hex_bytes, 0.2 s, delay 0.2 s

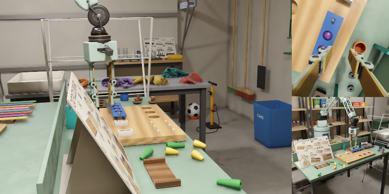R -181 298 1397, 2 100 0, -90 2 -44, 50. Base. Camera 396, 0 20 98, 100 2 0

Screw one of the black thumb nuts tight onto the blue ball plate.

5F08B87FD7FD7FE60CB75800800800
